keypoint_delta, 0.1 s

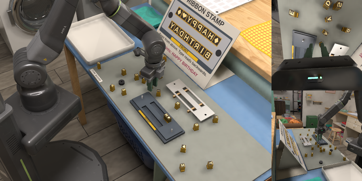R 62 999 982, 0 100 0, 61 0 79, 26. Base. Camera 1072, -1 72 69, 100 1 0

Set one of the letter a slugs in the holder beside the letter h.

R484500547504499498495499505 B500500500
